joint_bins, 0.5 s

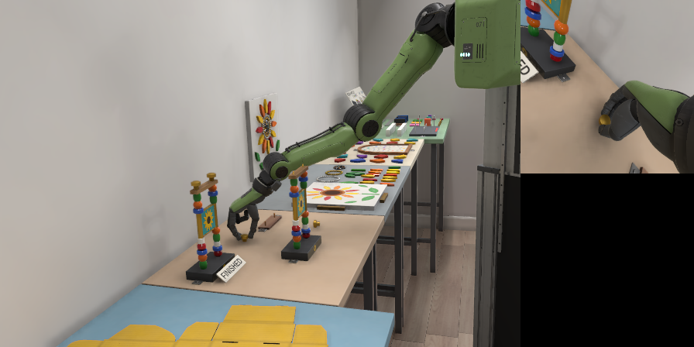R joints 31 19 42 -40 27, 614 -395 23, 0 0 -100, 85 -53 0, 17, tips 15 31 124, 23 64 126, 6 62 125, -10 40 58. Torso joints 837. Base. Camera 1314 970 554, -48 -85 -22, -86 50 -6

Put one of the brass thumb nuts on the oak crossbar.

123 130 148 111 132 5 128 130 127 128 128 128 127 127 127 128 128 128 128 128 128 128
